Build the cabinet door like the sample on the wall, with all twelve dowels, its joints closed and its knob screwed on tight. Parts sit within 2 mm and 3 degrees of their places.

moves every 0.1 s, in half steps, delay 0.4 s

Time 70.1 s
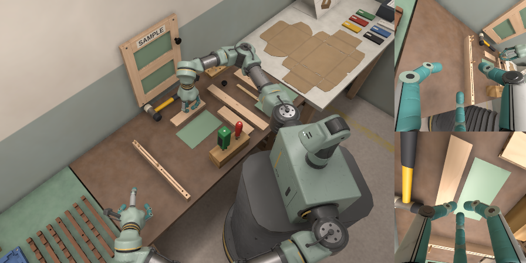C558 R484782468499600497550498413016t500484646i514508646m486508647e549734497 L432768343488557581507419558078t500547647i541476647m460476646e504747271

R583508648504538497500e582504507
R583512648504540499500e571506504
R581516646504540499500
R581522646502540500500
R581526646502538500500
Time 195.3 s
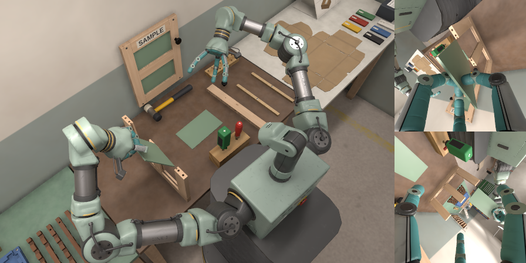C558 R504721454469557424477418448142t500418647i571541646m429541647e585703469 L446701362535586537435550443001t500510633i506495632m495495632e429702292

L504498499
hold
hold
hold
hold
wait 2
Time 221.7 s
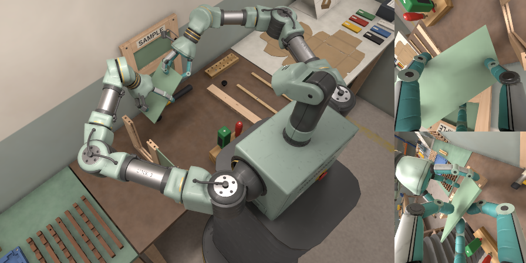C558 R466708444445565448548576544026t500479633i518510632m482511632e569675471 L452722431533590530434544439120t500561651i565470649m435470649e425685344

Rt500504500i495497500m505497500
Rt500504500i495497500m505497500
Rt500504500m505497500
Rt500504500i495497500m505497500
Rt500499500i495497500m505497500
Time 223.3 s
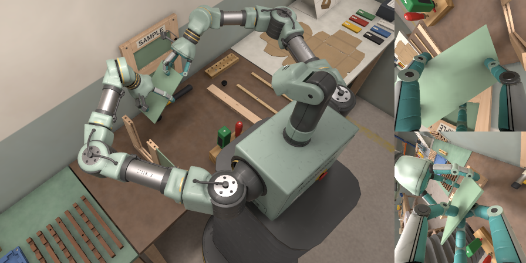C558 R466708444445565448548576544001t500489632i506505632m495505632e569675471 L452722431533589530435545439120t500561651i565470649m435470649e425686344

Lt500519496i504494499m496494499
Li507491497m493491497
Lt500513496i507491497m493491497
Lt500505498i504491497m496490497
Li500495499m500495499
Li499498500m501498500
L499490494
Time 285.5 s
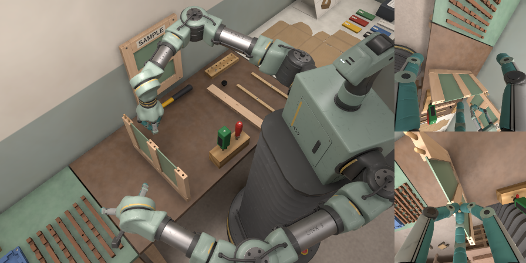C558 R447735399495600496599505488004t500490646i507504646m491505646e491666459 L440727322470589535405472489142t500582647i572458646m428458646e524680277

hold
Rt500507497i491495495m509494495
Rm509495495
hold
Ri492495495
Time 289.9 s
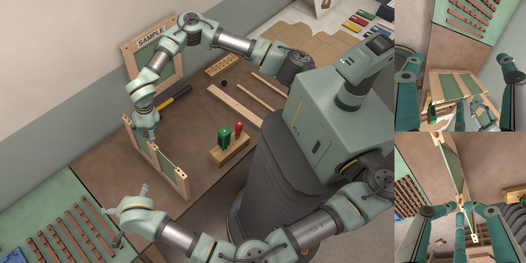C558 R448733397494600494599506489017t500483647i514508647m486508647e492664460 L440727322470589535405472489142t500582647i572458646m428458646e524680277

R603498633499544496500
R602498635499544496500
R600498636499544496500
R598498638499542496500
R594498640499542496500
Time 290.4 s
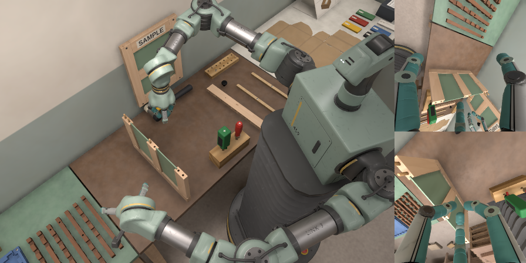C558 R465731422494600495593504463017t500483647i514508647m486508647e508667484 L440727323470589535405472489142t500582647i572458646m428458646e524680277

R593498643501542496500
R591498643501544496500
R589500643501544496500
R589506643501544496500e638570533
R587514643501544496500e639566523
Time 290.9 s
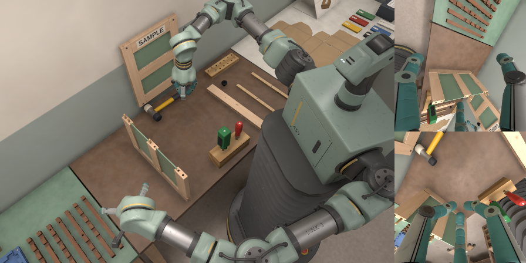C558 R482732447495600495580501440017t500483647i514508647m486508647e535677505 L440727322470589535405472489142t500582647i572458646m428458646e524680277

R584528642501544496500e633558512
R580542640501544496500
R578558639501546496500
R573570633501546496500
R571580629501544496500e589542486
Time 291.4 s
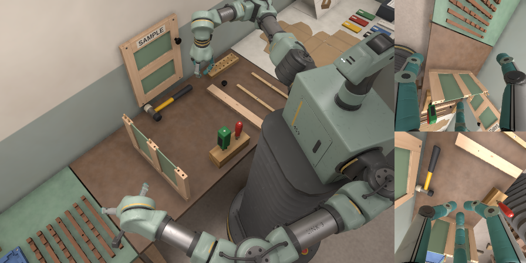C558 R499733476496600496558500419017t500483647i514508647m486508647e564692512 L440727322470589535405472489142t500582647i572458646m428458646e524680277

R568586626502544498500
R566590626502544498500
R566594624502544498500
R566594624502542498500e540528484
R568594624502542498500e526528486
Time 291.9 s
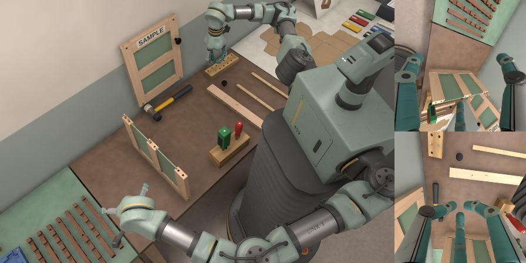C558 R513746503498600497531498405017t500483647i514508647m486508647e586700510 L440727322470589535405472489142t500582647i572458646m428458646e524680277

R568592624504544497500
R566592622504544497500
R566592622504544497500
R566592622502544500500
R563590618502542500500
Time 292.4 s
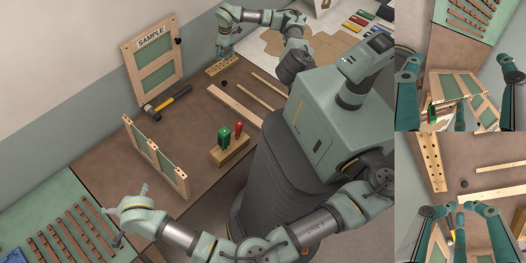C558 R526765528499600497501497400017t500483647i514508647m486508647e594706507 L440727322470589535405472489142t500582647i572458646m428458646e524680277

R558584613504540499500
R550572596504534497500
R539552573504526499500
R527532547504516499500
R515514524
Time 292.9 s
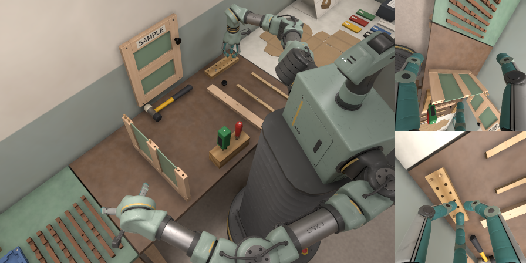C558 R539786555499600498469498405017t500483647i514508647m486508647e588714506 L440727323470589535405472489142t500582647i572458646m428458646e524680277

R507504509502504500500
hold
R502496500
hold
hold
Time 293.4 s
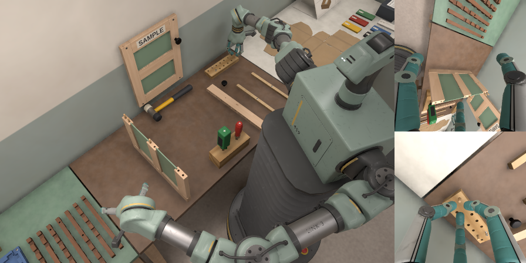C558 R544794565500600500458500409017t500483647i514508647m486508647e579716506 L440727322470589535405472489142t500582647i572458646m428458646e524680277

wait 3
R503512495
R505528495
R505538495
R504538497t500505500i496498500m504498500
R504524497i495497500m505497500
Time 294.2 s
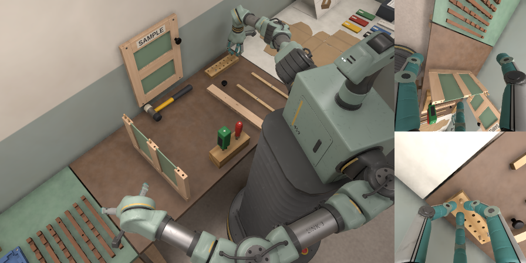C558 R544794565500600500458500409017t500483647i514508647m486508647e578716506 L440727322470589535405472489142t500582647i572458646m428458646e524680277

R504512497t500505500
Rt500506497i492496496m508496496
R504496497t500501499i498499499m502499499
R504478497t500501500m501500500e508498501
R501454496t500499500m501500500e527490504
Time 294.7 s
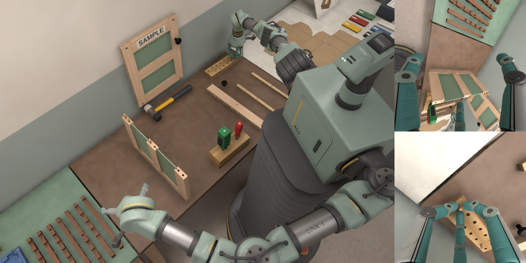C558 R544801565500600500457500410009t500488647i511506647m489506647e574719505 L440727322470589535405472489142t500582647i572458646m428458646e524680277

R499430490t500504498i495497497m505497497
R495414480500498500500t500507497i491495495m509495495
R488418459500488500500t500506497i492495495m508495495
R479424434500476500500t500506497i492495495m508495495
R466426404498466500500i492496496
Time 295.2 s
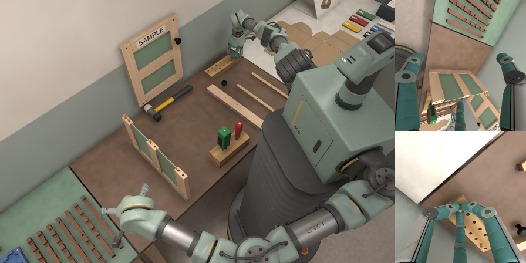C558 R544798565500600500458500409006t500489646i510506647m491505647e578718505 L440727322470589535405472489142t500582647i572458646m428458646e524680277

R457422381498460500500t500505498m507496496
R451416367498456500500m508496496e550468499
R450412360498454500500e537464503
R450412358498452500500e521466505
R450412356498452500500
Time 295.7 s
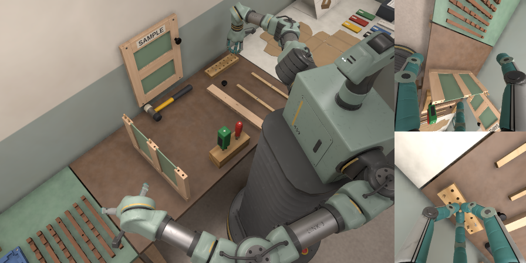C558 R540782554500600501469501405003t500490646i509505646m492504646e593711506 L440727322470589535405472489142t500582647i572458646m428458646e524680277

R448412358498452500500t500504498i494496497m506497497
R448410358498452500500i494497497
R448412358498454500500i495497497m505497497e454460521
R448412358498452500500t500503498e436464521
R448412358500454500500e420466521
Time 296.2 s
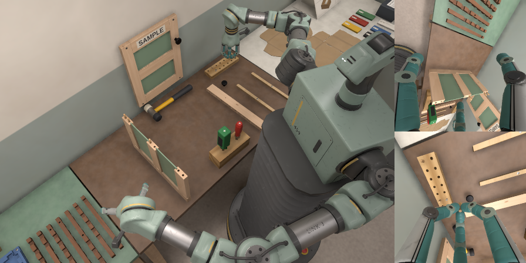C558 R530766527500600501500501400004t500490646i509505646m492505646e598703507 L440727322470589535405472489142t500582647i572458646m428458646e524680278

R448414358500452500500
R446420356500452500500t500505498i494497497m506497497
R443430352498452500500t500506497i492496496m507496496
R439442351498452500500m508496495
R433454350498452500500
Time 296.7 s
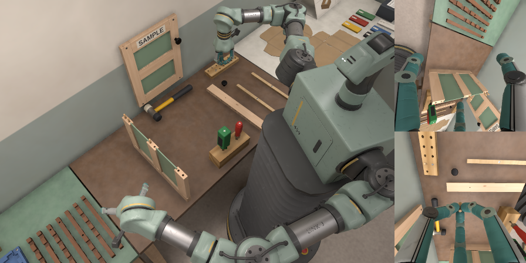C558 R518747496500600501535501406004t500489646i509505646m492504646e587696511 L440727322470589535405472489142t500582647i572458646m428458646e524680278

R428466348498452500500m508496496
R426478347500452500500
R424488347500454500500
R424492347498454500500
R420496348498454500500e328428411
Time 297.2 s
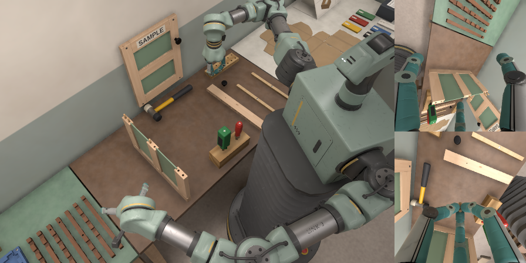C558 R506737470500600501561501421003t500490646i509505646m492504646e558687512 L440727322470589535405472489142t500582647i572458646m428458646e524680277

R416498350498454500500e336436396
R411496353498454500500
R405496356498454500500
R401498358498452500500
R396498363498452500500
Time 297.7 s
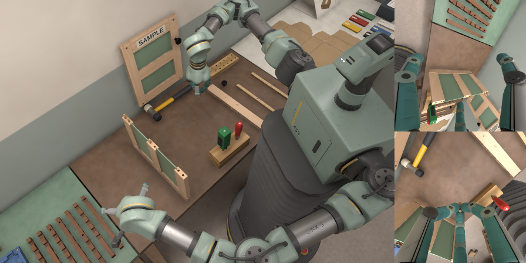C558 R490735440500600501583500444003t500490646i509505646m492504646e524673498 L440727322470589535405472489142t500582647i572458646m428458646e524680277

R393498368498452502500
R391496372498454502500
R399498383500456502500
R411500397500460502500
R437510426500472502500
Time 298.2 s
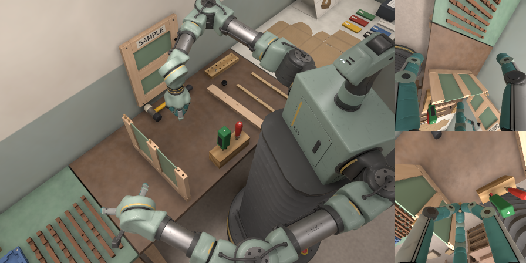C558 R470735413501600500596499473003t500490646i509505646m492504646e499667473 L440727322470589535405472489142t500582647i572458646m428458646e524680277

R461520453498484502500
R483520476
R495512491
hold
hold
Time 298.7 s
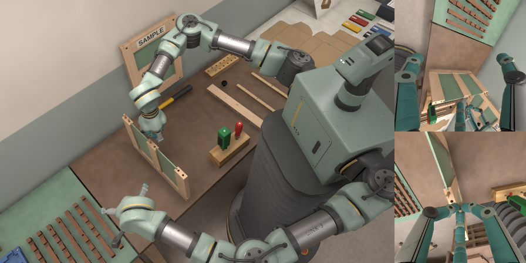C558 R452736392501600501600499500003t500490646i509505646m492504646e488666451 L440727322470589535405472489142t500582647i572458646m428458646e524680277

hold
hold
hold
hold
hold
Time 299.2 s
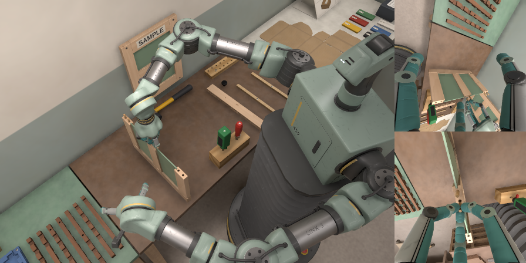C558 R450738390500600500600500501003t500490646i509505646m492504646e487668450 L440727322470589535405472489142t500582647i572458646m428458646e524680277

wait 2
Rt500504498i493496496m507496496
R502498500
R502504500500500498500
R502512500499500496500
R504516499
R504518499
R504516499
R504514499
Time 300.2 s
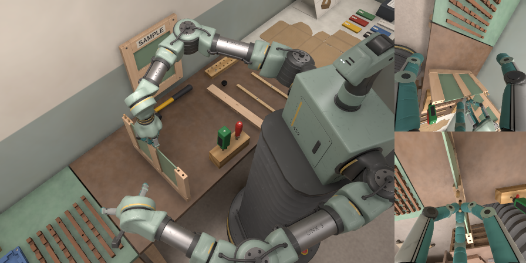C558 R450739390501600500600499501004t500490646i509505646m492504646e487668449 L440727322470589535405472489142t500582647i572458646m428458646e524680277

R504510499
hold
Rt500506498i492495496m508495496
Rt500506497i492495495m508495495
hold
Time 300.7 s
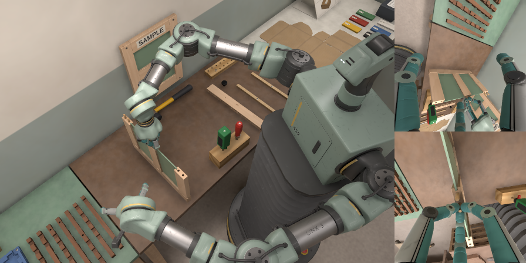C558 R450742390501600500600499501003t500490646i509505646m492504646e487670449 L440726322470589535405472489142t500582647i572458646m428458646e524680277

hold
Ri492495496m507496496
Rt500507497i491495495m509495495
Ri490494494m510494494
Rt500508496
hold
Ri490494495
Rt500507497
Rt500505498i494496497m506496497
Rt500501499i498499499m502499499
Rt500499500i501501500m499501500
Rt500498500i502501500m498501500
Rt500497500i503502500m497502500
Rt500497500
Rt500498500
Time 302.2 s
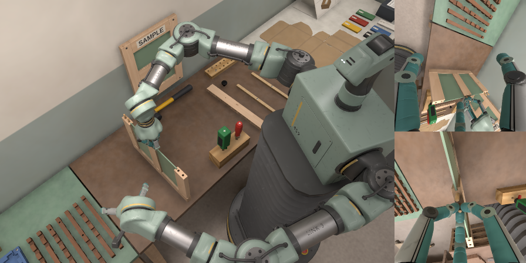C558 R450742390502600500600498501004t500489646i509505646m492504646e487671449 L440727322470589535405472489142t500582647i572458646m428458646e524680277

Rt500498500i502501500m498501500
R504490499m498502500
R504472499t500498501m498502501
R504452501i501501501m498501501
R507434507
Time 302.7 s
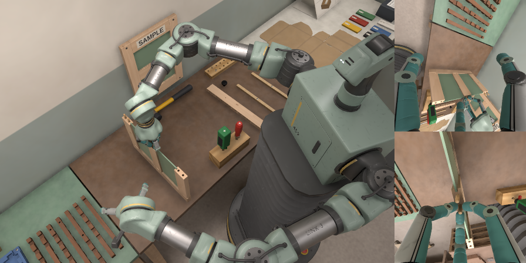C558 R450743390502600500600498501011t500486646i512507646m489506646e487671449 L440727322470589535405472489142t500582647i572458646m428458646e524680277

R515432522
R531450550
R545470578
R554486597
R554494597
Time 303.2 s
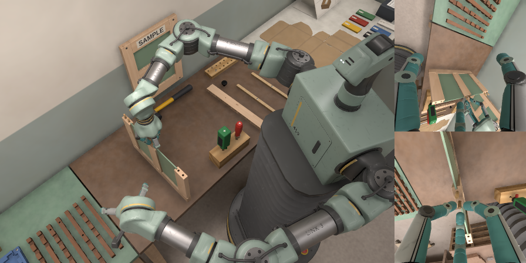C558 R450736391502600500600498501016t500484647i514508647m486508646e488666451 L440727322470589535405472489142t500582647i572458646m428458646e524680277

R546496580
R534498558
R521498531500500500500
hold
R506496501
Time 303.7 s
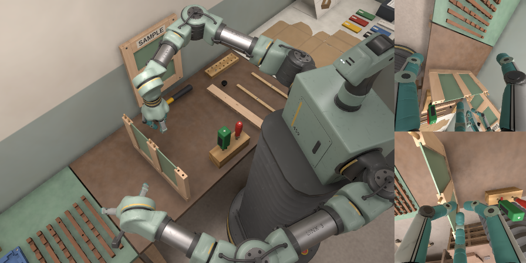C558 R459732408501600499600499501016t500484647i514508647m486508647e496665468 L440726323470589535405472489142t500582647i572458646m428458646e524680277

hold
hold
hold
hold
hold
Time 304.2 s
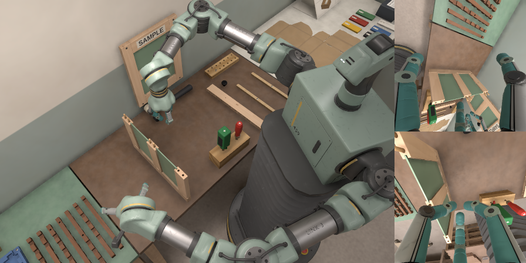C558 R461732412501600499600499501016t500484647i514508647m486508647e499665472 L440727322470589535405472489142t500582647i572458646m428458646e524680277

R504498499
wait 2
R504500499 L504498499
R504508497e495504493 L504508499e493518509
R504522497e495518493 L504522499e495530511
R504540497e495534493 L504542499e495546509
R504552499e495550493 L504554497e495554509
R504556499e495558493 L504558497e495560509
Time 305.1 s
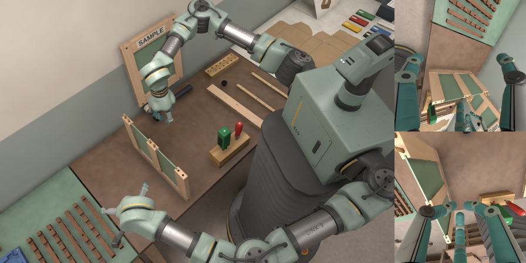C558 R462732412502600499600498501016t500484647i514508647m486508647e499665472 L440727322470589535405472489142t500582647i572458646m428458646e524680277

R502556500e495560495 L504556499e497560508
R502546498e495552495 L506546499e495554507
R504542499e495548495 L506542499e495548507
R504538499e497544492 L506538497e497544508
R504546499e497550492 L504546497e495550509
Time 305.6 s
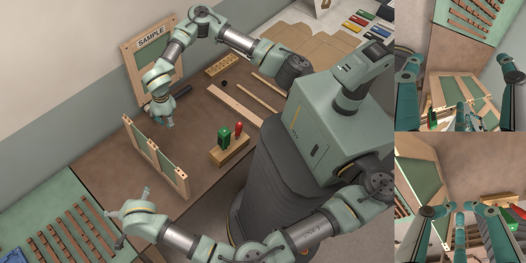C558 R462741412502600499600498501016t500484647i514508647m486508647e499674472 L440736322470589535405472489142t500582647i572458646m428458646e524691277

R504552497e495556493 L504552499e495556509
R502550498e495556493 L504550499e495556509
R502542498e497552494 L504542499e495550509
R502528500e497540494 L504528499e495538509
R504512499
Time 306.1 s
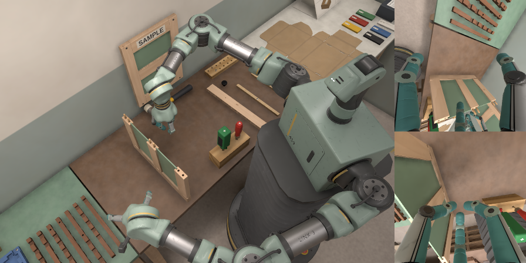C558 R462752412502600499600498501016t500484647i514508647m486508647e499683472 L440747322470589535405472489142t500582647i572458646m428458646e524700277

hold
hold
hold
hold
R515506522500508500500
